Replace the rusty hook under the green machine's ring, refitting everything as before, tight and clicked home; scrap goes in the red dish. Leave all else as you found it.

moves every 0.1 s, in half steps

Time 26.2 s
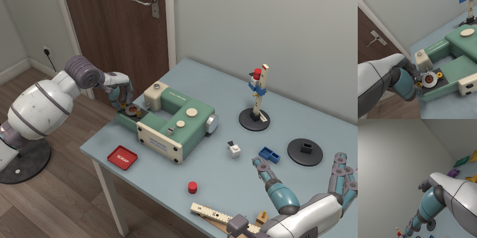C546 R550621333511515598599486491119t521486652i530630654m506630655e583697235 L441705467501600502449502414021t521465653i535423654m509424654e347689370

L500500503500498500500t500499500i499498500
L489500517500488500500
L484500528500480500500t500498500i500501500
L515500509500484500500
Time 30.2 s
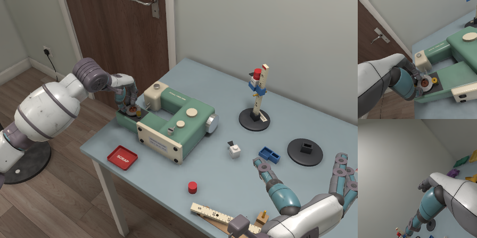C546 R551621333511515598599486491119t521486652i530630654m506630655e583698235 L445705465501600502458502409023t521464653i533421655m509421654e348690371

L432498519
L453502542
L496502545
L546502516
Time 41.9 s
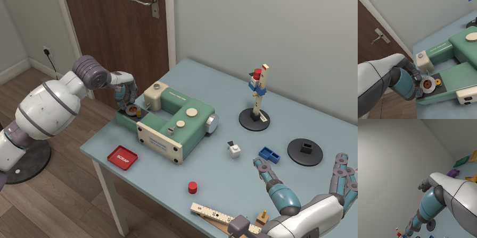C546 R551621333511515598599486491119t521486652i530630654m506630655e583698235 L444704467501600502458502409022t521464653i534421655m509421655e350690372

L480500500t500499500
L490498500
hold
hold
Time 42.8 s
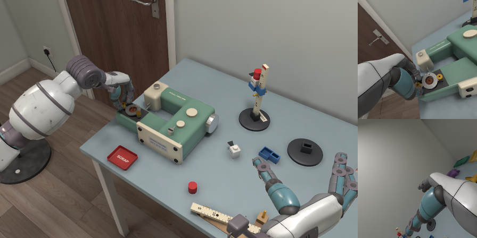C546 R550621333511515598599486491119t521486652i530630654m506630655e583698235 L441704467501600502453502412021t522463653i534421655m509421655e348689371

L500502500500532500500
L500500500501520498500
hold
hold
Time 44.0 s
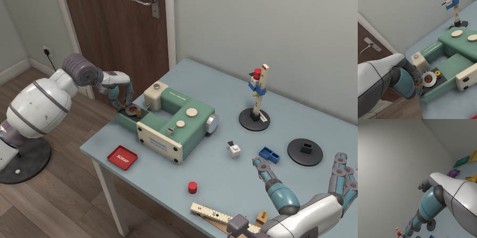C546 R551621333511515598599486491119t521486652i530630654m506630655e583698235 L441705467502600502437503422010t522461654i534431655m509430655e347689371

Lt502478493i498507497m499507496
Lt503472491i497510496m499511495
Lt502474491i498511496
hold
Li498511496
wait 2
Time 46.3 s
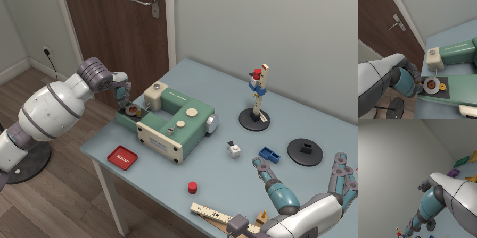C546 R550621333511515598599486491119t521486652i530630654m506630655e583697235 L441703467501600502489502401004t525455653i534428655m509432654e352689372

L511478496500502500500t498490497i498509497m500503499
L528478484500514500500t498491497i498508497m500502499
L548488474500526500500t499491497i498509497
L561498467500534500500t499491498i498508497m500502499e512500504
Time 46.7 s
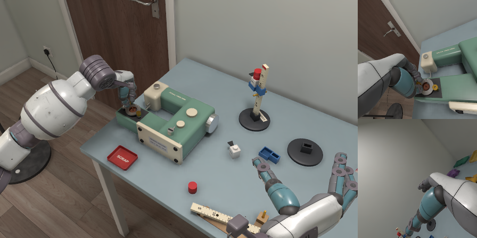C546 R550621333511515598599486491119t521486652i530630654m506630655e583697235 L447700464501600502480502402006t523456653i534429655m509431654e355689373

L567500466500536500500t500492498
L569500463500538500500t500491498
L571500461500538500500t501490497
L567500463500538497500t501489497
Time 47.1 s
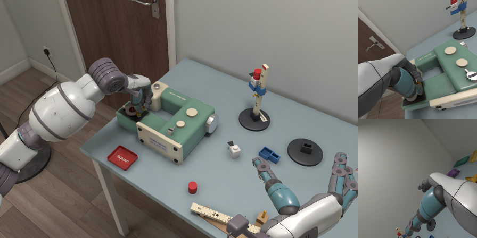C546 R550621333511515598599486491119t521486652i530630654m506630655e583698235 L463700455501600502452502412006t523457653i534429655m509431654e359690374

L564502466500536497500t501488497m500503499
L556512470498532499500t500488496i498508497
L548524474500524500500t500490497i498507498m500502499
L529536485500514500500t500490497i498508498m500503499e504512498
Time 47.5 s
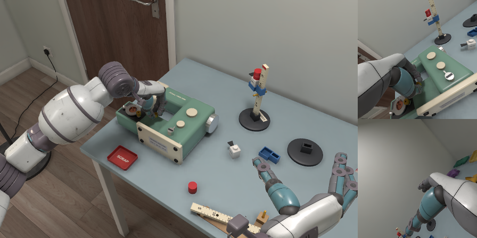C546 R550621333511515598599486491119t521486652i530630654m506630655e583697235 L474703449501600502435503424006t522457653i534429655m509431654e364692375

L512540494
L498530499m500504498
L498520499t500492498i499506498m500503499
Lt500497499i500502499m500501499
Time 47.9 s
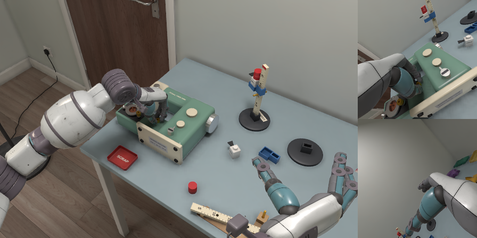C546 R550621333511515598599486491119t521486652i530630654m506630655e583698235 L474709449501600502434502425007t522457653i534429655m509431654e363694374

Lt501500500i500499500m500499500
Lt500501500
Li499499500m500499500
Lt500501500i499499500m500498500
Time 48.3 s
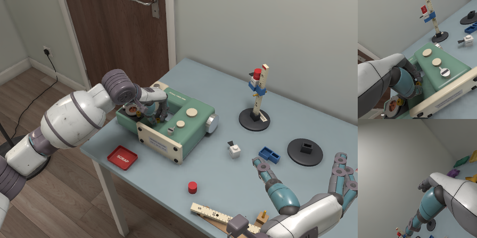C546 R550621333511515598599486491119t521486652i530630654m506630655e583698235 L474709449501600502434502425010t522459654i534427655m509430654e363694374

Lt500503500i500497500m500496500
Lt500507499i500492499m500490500
Lt499508500i500490499m500489500
Lt499505500i500494499m500493500
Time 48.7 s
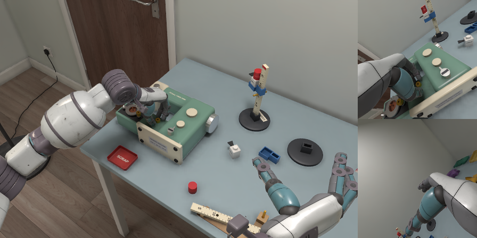C546 R550621333511515598599486491119t521486652i530630654m506630655e583698235 L474709449501600502434502425026t522466653i534418654m509419654e363694374

Lt500501500
Lt500499500i500501500
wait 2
L500484500
L499466502
L489458504500508500500
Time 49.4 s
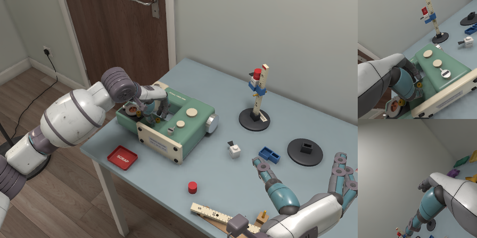C546 R550621333511515598599486491119t521486652i530630654m506630655e583698235 L474706449501600502434502425026t522465653i534419654m509418654e364693374

L479464507500518500500
L475478509498528499500
L480490510498534499500
L481498508500536500500
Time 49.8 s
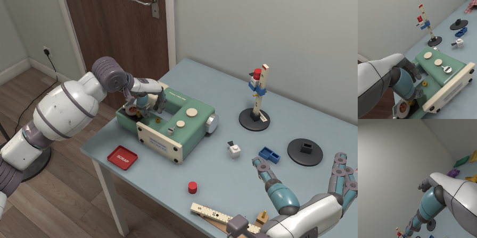C546 R550621333511515598599486491119t521486652i530630654m506630655e583698235 L470701451502600501422502438026t522465653i534419654m509418654e362691375

L481498508501538498500
L478498508500538500500
L475500509500538500500
L475500509498538499500
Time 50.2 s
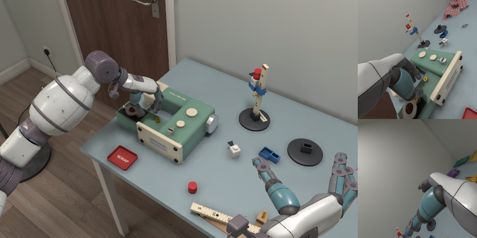C546 R550621333511515598599486491119t521486652i530630654m506630655e583698235 L466700452502600501409502458026t522465653i534419654m509418654e362690375

L475502509498538499500e509488505
L475502509499538502500
L475502509500538500500
L478504508500536500500
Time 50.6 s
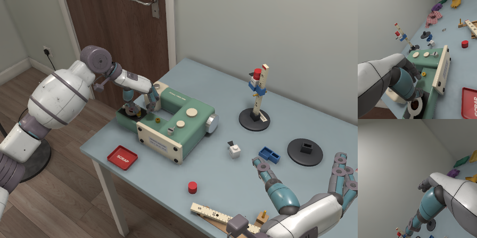C546 R550621333511515598599486491119t521486652i530630654m506630655e583697235 L460701454503600500401503489026t522465653i534419654m509418654e365688376

L479502507500532500500
L484500505499524502500
L489500504499516502500
L496500502499508502500
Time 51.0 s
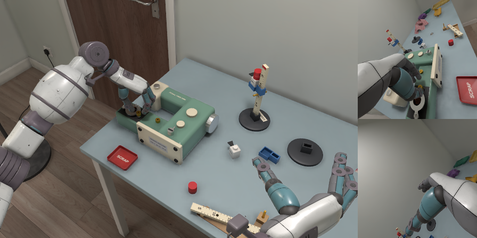C546 R550621333511515598599486491119t521486652i530630654m506630655e583698235 L457701455503600499400503507026t522465653i534419654m509418654e369686377

hold
hold
L499500502502500501500
hold
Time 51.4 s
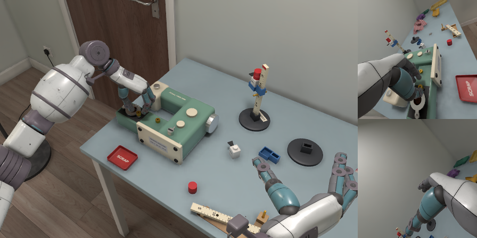C546 R550621333511515598599486491119t521486652i530630654m506630655e583698235 L457701455502600500400502508026t522465653i534419654m509418654e369686377

hold
hold
L497510500
L495518504498502499500
L496522505
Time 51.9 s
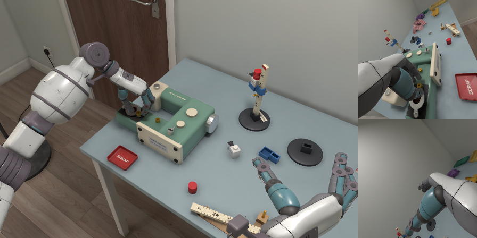C546 R550621333511515598599486491119t521486652i530630654m506630655e583698235 L456703456502600500400502509026t522465653i534419654m509418654e369686377

L499518502
L500512500
hold
hold
Lt500498500i500501500m500501500
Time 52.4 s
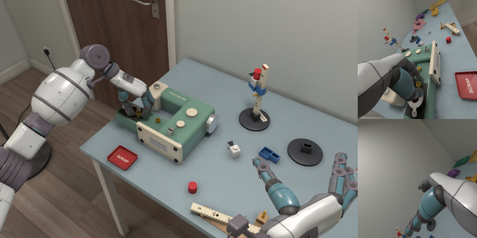C546 R550621333511515598599486491119t521486652i530630654m506630655e583698235 L456705456503600499400503509026t522465653i534419654m509418654e369687377

Lt500495500i500504500m500505500
hold
Lt500495500i500504500m500505500
Lt500496500i500504500m500505500
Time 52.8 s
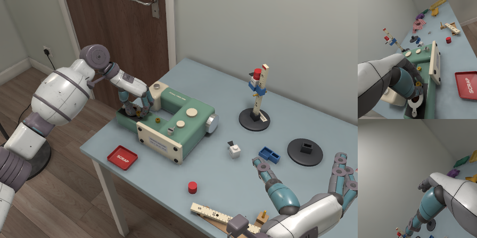C546 R550621333511515598599486491119t521486652i530630654m506630655e583698235 L456705456503600499400503509016t522460653i534423654m509424654e369687377

Lt500496500i500504500m500505500
Lt500496500i500504500m500505500
Lt500501500i500505500m500505500
Li499500500m500505500
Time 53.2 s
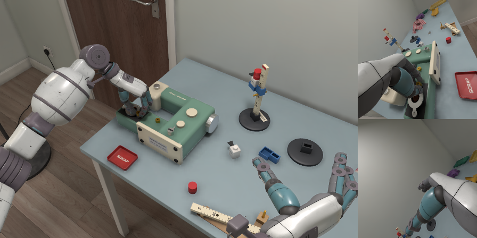C546 R550621333511515598599486491119t521486652i530630654m506630655e583698235 L456705456503600499400503509010t522459654i534427655m509429655e369687377

Lt500490497i499503499m500503498
Lt502479493i498507497m499506496
Lt502478493i499508497m499506496
Lt502482494
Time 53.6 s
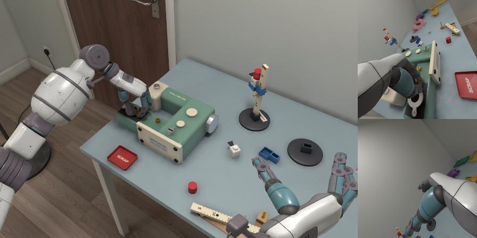C546 R550621333511515598599486491119t521486652i530630654m506630655e583698235 L456705456503600499400503509006t522455653i534427654m508430654e369687377

Li499509497
Lm500507497
Lt502481494i498509497
Lt502479492i498510496m500508496
Lt502476491i497512496m499509495
hold
L501498498500498500500t503476491
L503498500500490500500m500508496
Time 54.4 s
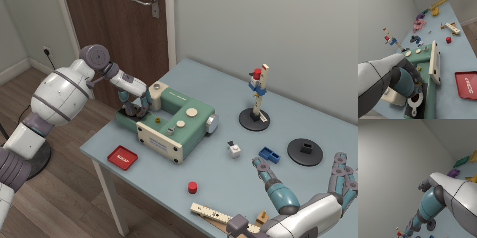C546 R550621333511515598599486491119t521486652i530630654m506630655e583698235 L456705456503600499400503509005t521455653i533427654m508431653e369687377

L503500500501480498500
L503500500501468498500
L503500500500460500500e456508488
L502500501500452500500i498513495m500505498
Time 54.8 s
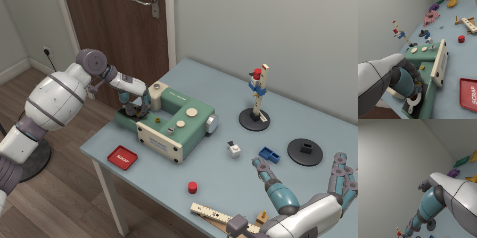C546 R550621333511515598599486491119t521486652i530630654m506630655e583698235 L456705456502600500401502484004t521455653i533427655m508434652e362689375

L502500501500450500500
L502500501501450498500
L502500501501452498500
L503500502501460498500
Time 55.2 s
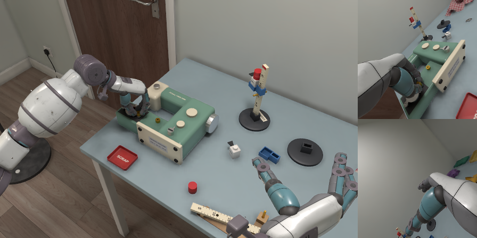C546 R550621333511515598599486491119t521486652i530630654m506630655e583698235 L456705456502600501411503455004t521455653i534428654m508434652e354690373

L503500502500470500500t502482493i498510496m500502499
L503502502500484500500t501494498i499503499m500501500
Lt501500500i500499500m500499500
Lt500499500
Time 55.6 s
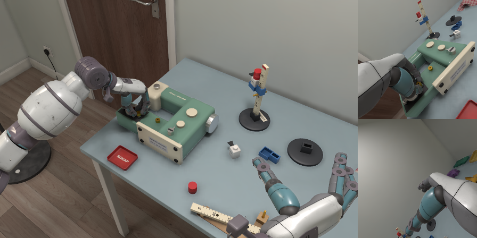C546 R550621333511515598599486491119t521486652i530630654m506630655e583698235 L456705456502600501418503443006t521457653i534427654m508434652e353691372

Lt500499499i500498500m500498500
Lt500499499m500497500
Lt500501499i500496500m500495501
Lt500504500i500494500m500490502
Lt500505500i500496500m501490502
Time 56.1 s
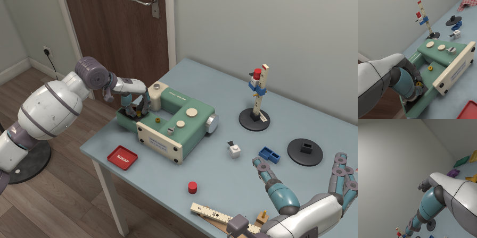C546 R550621333511515598599486491119t521486652i530630654m506630655e583698235 L456705456502600501418503443014t522460653i534423654m508428652e353691372

hold
L499500504500498500500t500501500m500497501
L493500522500488500500m500499501
L494500534500480500500
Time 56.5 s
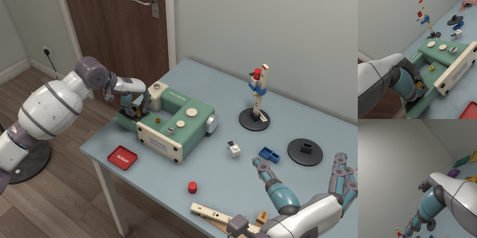C546 R550621333511515598599486491119t521486652i530630654m506630655e583698235 L456705457502600501419503442022t521464653i534421654m509422654e353691372

L519500502500484500500
L540500458
L520500442e476502492
L486500456t504495500i499500500
